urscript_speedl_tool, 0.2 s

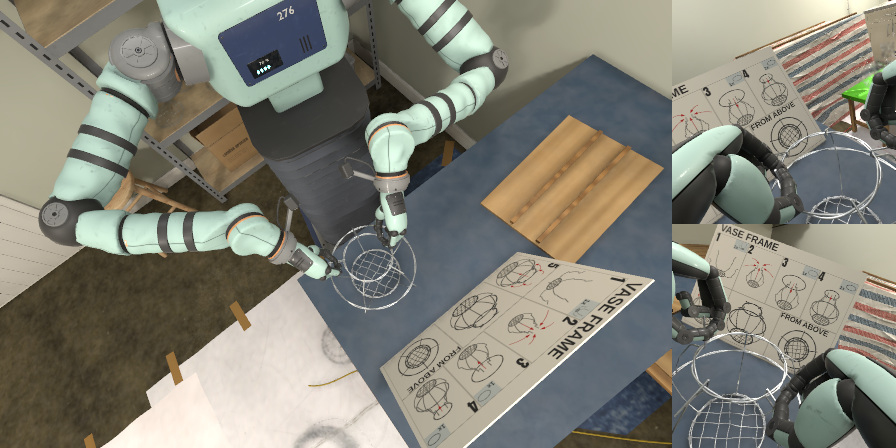R -138 662 174, 34 90 29, 57 4 -82, 0, tips 15 36 90, 16 42 91, 6 38 52. L -39 652 210, -37 90 -25, -45 6 89, 0, tips 16 -35 91, 16 -41 92, 6 -38 53. Base. Camera 1652, -19 92 35, 98 20 0

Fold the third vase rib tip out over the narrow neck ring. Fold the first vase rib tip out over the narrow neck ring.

speedl(in_tool([-0.016, 0.006, 0.039, 0.00, 0.00, 0.00]), a=5) # right
rq_move(255) # right
set_thumb([0.000, -0.003, 0.005]) # right
set_index([0.000, 0.004, 0.005]) # right
set_middle([0.000, 0.000, 0.000]) # right
speedl(in_tool([0.006, -0.005, 0.004, 0.00, 0.00, 0.00]), a=5) # left
rq_move(255) # left
set_thumb([0.000, 0.000, 0.000]) # left
set_index([0.000, 0.000, 0.000]) # left
set_middle([0.000, 0.000, 0.000]) # left
set_base([0.000, 0.000, 0.00])
